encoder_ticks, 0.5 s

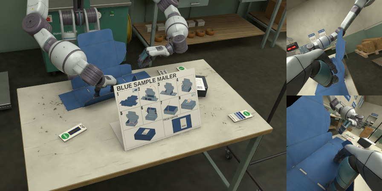R joints 69 16 -59 53 91 -88 -80, 713 -33 24, -19 -4 -98, -34 94 3, 82, tips 24 9 153, 30 110 155, 7 113 153. L joints 37 49 -33 87 120 -73 -75, 565 237 79, -17 -50 -85, -16 87 -47, 7, tips 21 -44 154, 30 -72 154, 6 -72 154. Torso joints 532. Base. Camera 1907 -371 1019, -71 33 -62, 37 93 8
2832,2232,1379,2651,3088,1049,1134,82,24,9,153,30,110,155,7,113,153,2468,2609,1670,3040,3415,1220,1200,7,21,-44,154,30,-72,154,6,-72,154,532,0,0,2048

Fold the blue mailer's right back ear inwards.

2830,2224,1378,2621,3090,1049,1116,84,21,6,153,30,109,155,6,112,155,2470,2613,1673,3025,3423,1196,1193,7,21,-44,154,30,-72,155,6,-72,155,531,0,0,2048
